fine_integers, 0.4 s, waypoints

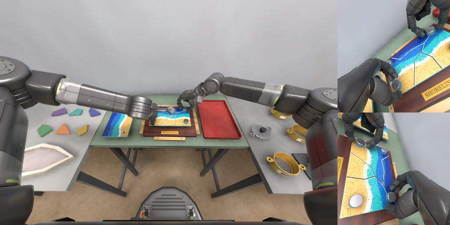R 532 -93 67, -1 -1 -100, 56 83 -1, 31, tips 15 24 124, 24 70 125, 6 69 125, -10 40 63, -21 39 58. L 450 78 68, 0 1 -100, -100 2 0, 32, tips 15 -23 124, 23 -70 126, 6 -70 125, -10 -41 62, -22 -39 58. Base. Head 0 46. Camera 90 0 528, 66 0 -75, 0 -100 0
53233,-9266,6716,-9121,-30014,107,3097,1517,2357,12400,2402,6980,12547,580,6928,12519,-975,3959,6344,-2117,3931,5775,45043,7760,6815,-21896,22425,74,3190,1468,-2322,12449,2335,-7012,12583,614,-7012,12537,-993,-4092,6217,-2161,-3895,5772,0,0,0,1,8061

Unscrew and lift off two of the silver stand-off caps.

53194,-9220,6611,-17536,-25960,72,3097,1449,2349,12373,2400,6986,12545,578,6936,12516,-975,4053,6572,-2117,3931,5975,45148,7815,6805,-14481,27935,43,3272,1442,-2339,12448,2333,-7021,12582,601,-7043,12526,-991,-4088,6535,-2132,-3877,5957,22,-13,-7,-5,8058
